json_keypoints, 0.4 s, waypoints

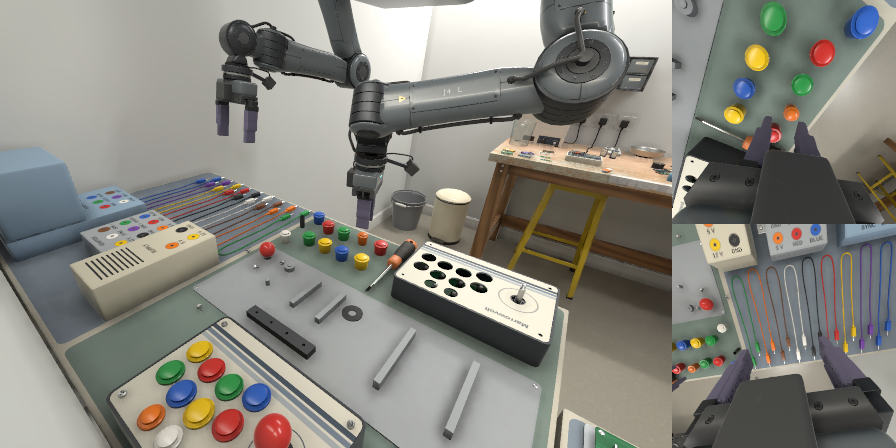R 275 -290 223, 17 0 -99, 0 -100 0, 94. L 197 58 73, 0 0 -100, -95 -32 0, 34. Base. Camera 750 375 400, -71 -51 -48, -60 80 4
{"right": {"points": [254.8, -289.7, 341.2, 274.9, -232.7, 222.8, 275.1, -346.7, 222.9]}, "left": {"points": [197.0, 57.9, 193.4, 171.7, 48.9, 73.4, 222.6, 66.4, 73.4]}, "base": [0.0, 0.0, 0.000]}

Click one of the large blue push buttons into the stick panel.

{"right": {"points": [254.8, -289.8, 340.9, 274.9, -232.7, 222.7, 275.2, -346.7, 222.6]}, "left": {"points": [175.8, -97.2, 184.0, 149.0, -97.0, 64.0, 202.8, -96.9, 64.0]}, "base": [0.0, 0.1, 0.000]}
